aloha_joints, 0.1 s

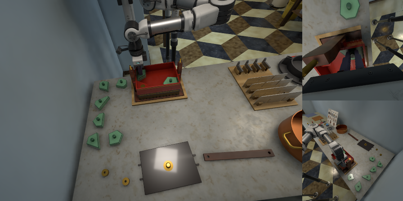R joints -49 91 94 141 93 86 -3, 525 -111 104, 1 0 -100, -100 -2 -1, 14. Torso joints 666. Base. Camera 1078 -57 623, -56 -2 -83, 9 99 -9
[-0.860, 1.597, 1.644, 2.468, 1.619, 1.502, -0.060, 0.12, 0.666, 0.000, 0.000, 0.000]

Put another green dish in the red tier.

[-0.860, 1.596, 1.647, 2.468, 1.623, 1.500, -0.060, 0.22, 0.666, 0.000, 0.000, 0.000]
